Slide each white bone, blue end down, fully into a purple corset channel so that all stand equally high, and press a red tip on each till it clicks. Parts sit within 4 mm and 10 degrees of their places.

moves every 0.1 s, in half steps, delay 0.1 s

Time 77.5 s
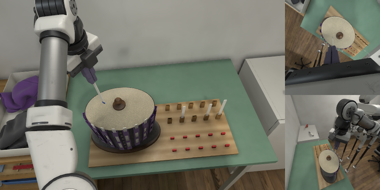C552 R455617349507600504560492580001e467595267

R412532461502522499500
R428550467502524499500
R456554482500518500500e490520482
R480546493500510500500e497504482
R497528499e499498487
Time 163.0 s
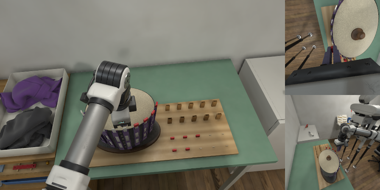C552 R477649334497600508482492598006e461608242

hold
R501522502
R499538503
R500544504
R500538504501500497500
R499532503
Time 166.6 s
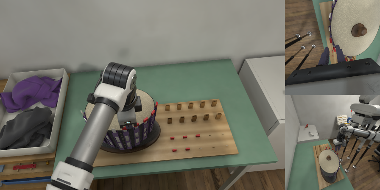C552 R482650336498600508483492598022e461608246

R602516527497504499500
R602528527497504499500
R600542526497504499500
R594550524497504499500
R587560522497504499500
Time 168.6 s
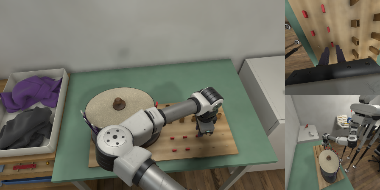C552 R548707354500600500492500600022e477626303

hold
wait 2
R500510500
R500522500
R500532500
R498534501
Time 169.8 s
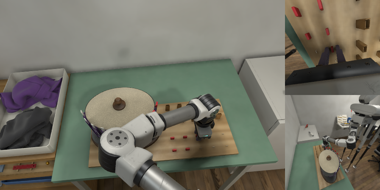C552 R548716354500600500492500600022e477631304

R500500500500502500478
R500502500
hold
hold
hold
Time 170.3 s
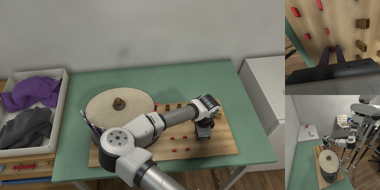C552 R548716354500600500492500600014e477631304

hold
hold
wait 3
R500478500
R498452501
R486424497e485462480
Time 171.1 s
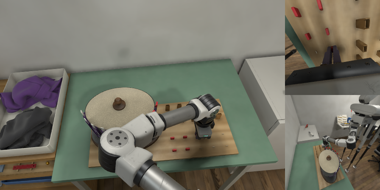C552 R548715354500600500492500600006e477631304

R471410493e477458466
R454406489500502500500
R444410486
R439410484502502499500
R437412485503502501500
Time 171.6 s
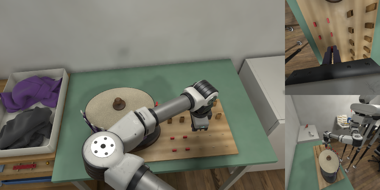C552 R539692352500600501493499600006e471619294

R437412485503504501500
R439412484
R437412485500502500500
R437412485501504502500
R435416484503504501500
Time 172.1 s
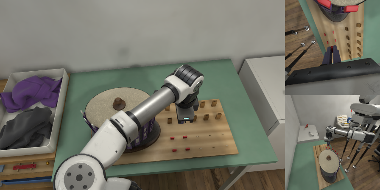C552 R523669348500600503496497600006e466608276

R430422484
R421432481502502499500
R411442479
R404458477502504499500
R399472475
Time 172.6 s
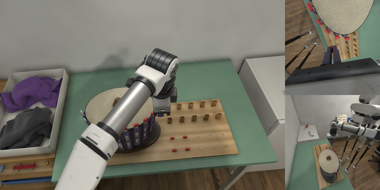C552 R504650343501600506499494600006e463603260

R396488474501504502500
R394496475503502501500
R399500475503502501500
R406500476503502501500
R430508484
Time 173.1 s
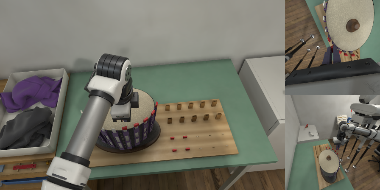C552 R477646336502600508502492600006e461607245

R458516492
R482516499
R496512500
hold
hold
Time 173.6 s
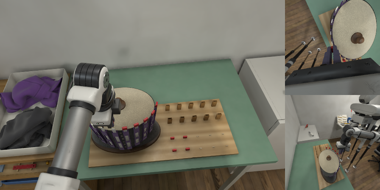C552 R467649333501600508502492600006e461610241

hold
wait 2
R501516502
R501532502
R502542504
R501540502
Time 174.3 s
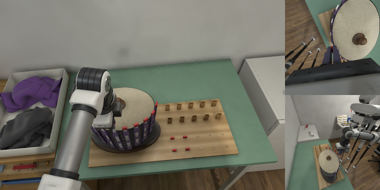C552 R467653333501600508502492600006e461612241

R499532503
R499524503
R501520502
R501522502
R501522502
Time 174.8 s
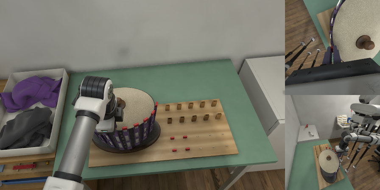C552 R467661334501600508502492600006e460616241

R503522501
R501524502
R501522502499502498500
hold
hold
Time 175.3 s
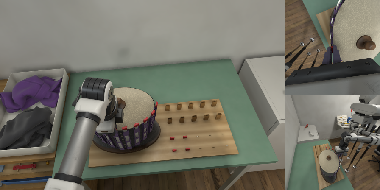C552 R467661334501600509503491600006e460616240

R503512501
R503504501497500499510
R503502501
R502500499
R502500499
hold
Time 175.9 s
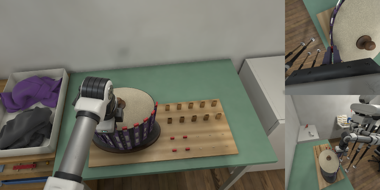C552 R467661334501600508503492600010e460616241

hold
hold
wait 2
R500478500500500500506
R506454500
R532438500500498500500
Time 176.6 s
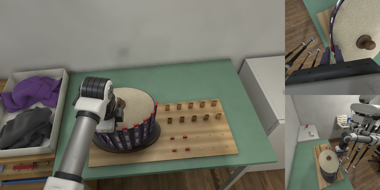C552 R467660334501600508503492600016e460615241

R564440502
R588460504498498501500
R603486507496496502500
R609504507
R610512509497496499500
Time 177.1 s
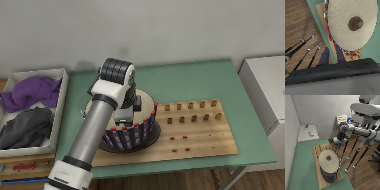C552 R484648335500600507501493600022e461607246

R607524507
R603536507497496499500
R596550506497496499500
R589562506497496499500
R578576506497498499500
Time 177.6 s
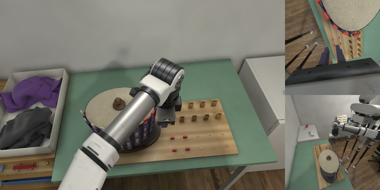C552 R511655337500600505497495600022e463604259

R569584504497498499500
R555592503497496499500
R546598502497496499500
R542602502497496499500
R538602502
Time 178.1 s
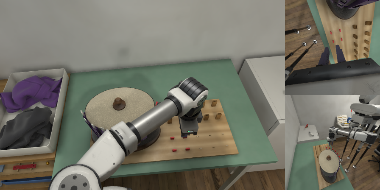C552 R528678339500600502494498600022e464611275

R529600503499498498500
R522596502
R513576501
R506552500500500500500
R500528500
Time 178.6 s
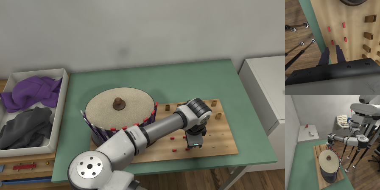C552 R535703339500600500492500600022e466623285

R500514500
hold
R500502500
hold
hold
hold
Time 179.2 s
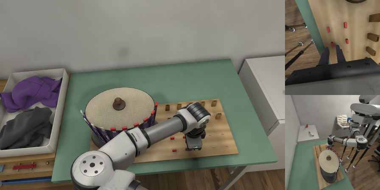C552 R535707339500600500492500600022e466625286

R500510500
R500522500
R500532500
R500536500
R500530500
R500522500
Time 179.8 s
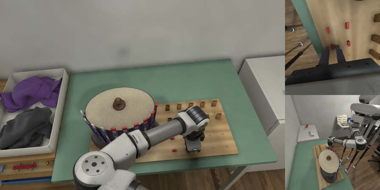C552 R535713339500600500492500600022e467628286

R500512500
hold
hold
R500500500500500500478
hold
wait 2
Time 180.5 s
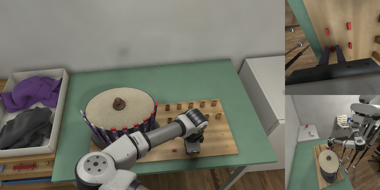C552 R535716339500600500492500600022e467630287

hold
hold
hold
hold
R500478500
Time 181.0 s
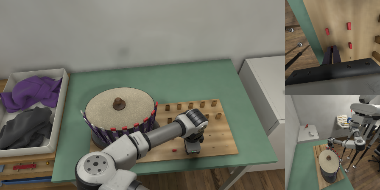C552 R535716339500600500492500600006e467630287

R498452501
R491422499500502500500e491462478
R482404499500504500500
R473394498500506500500
R467392499502508499500
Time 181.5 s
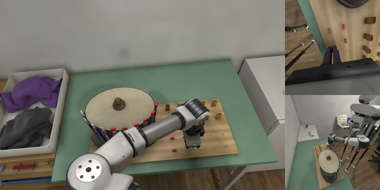C552 R533699339500600501494499600006e466622283

R464396498502508499500
R464396498502508499500
R461398499500510500500
R454400500500510500500
R445404499502510499500
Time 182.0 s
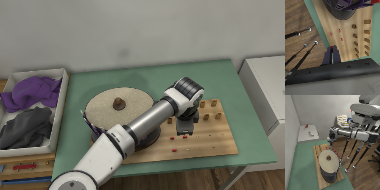C552 R523671338501600502502498600006e464608270

R434410497503510501500
R420422496503510501500
R412434497502510499500
R403450497502510499500
R396462495502510499500
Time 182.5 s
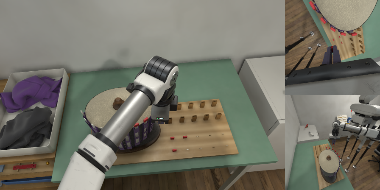C552 R504651337502600505511495599006e463604256

R392476495503510501500
R390486496503510501500
R389494494503510501500
R389498494502508499500
R394500494502508499500
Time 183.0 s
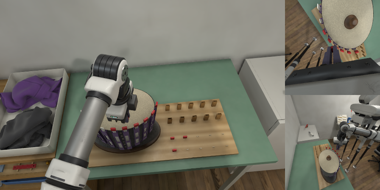C552 R476646335504600507520492598006e461608245

R401502496501508502500
R428508498501506502500
R456516499
R481516501
R494510500
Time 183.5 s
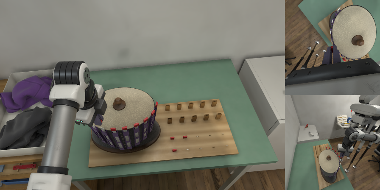C552 R457648334504600507525492597006e460612243

R500504500
hold
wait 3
R501516502
R499532503502502499500
R500542504
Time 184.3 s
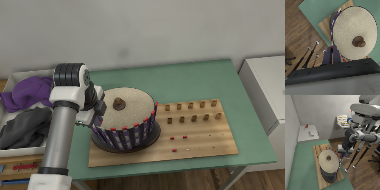C552 R457650334504600507525492597006e460613243

R502540504
R501530502
R501522502
R501522502
R503522501
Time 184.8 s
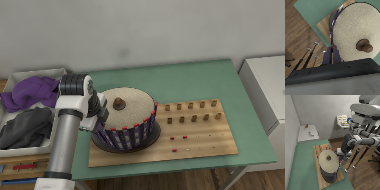C552 R457659335504600508526491596006e460618242

R501520502
R501522502
R501522502
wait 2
R501512502
R500504500497500499510
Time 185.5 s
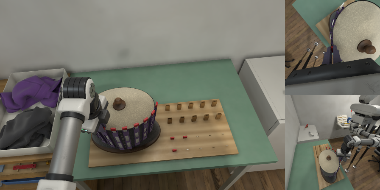C552 R457661335504600509526491596006e459619242

R500502500
R500500500
hold
R500496500
hold
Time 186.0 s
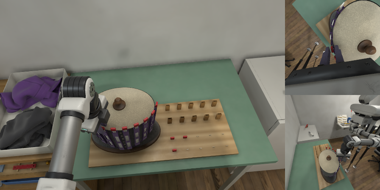C552 R457661335504600508526492596016e459619242

hold
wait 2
R500476500500500500506
R506454500500498500500
R532438504500496500500
R563442511500494500500
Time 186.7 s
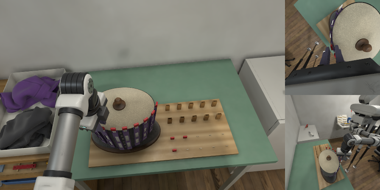C552 R457656335504600508525491596023e460616243

R588462520498494501500
R602486522498492501500
R608500525498490501500
R608502525498490501500
R610502524497490499500
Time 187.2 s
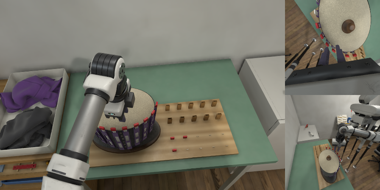C552 R479648340503600507518493598022e461609250

R610504524497490499500
R605514523497490499500
R602528522496490502500
R593548520498490501500
R583566517498490501500
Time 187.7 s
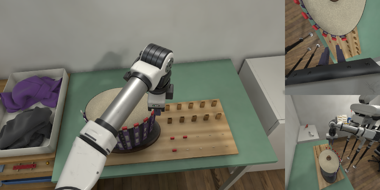C552 R507651347502600504509496599022e464604266

R567582515497490499500
R555594512497490499500
R545600509497490499500
R541602509500490500500
R541602509500492500500
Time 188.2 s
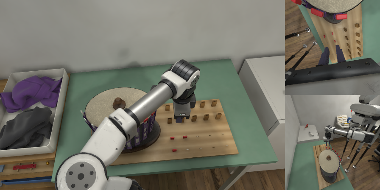C552 R524673351501600501500499600022e467610280

R540602507498492501500
R534600508498492501500
R526596506500494500500
R515576505
R505552502500498500500
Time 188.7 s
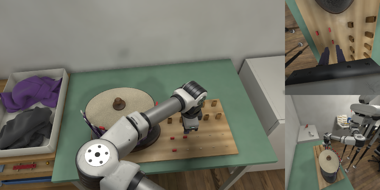C552 R533699353500600500493500600022e470622292

R500530500
R502516499
hold
R500500500
hold
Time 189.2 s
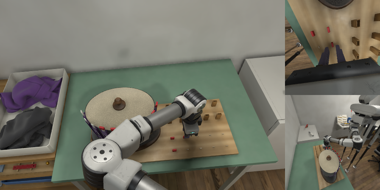C552 R534707353500600500492500600022e471626293

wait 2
R500510500
R500522500
R500532500
R500536500
R500530500
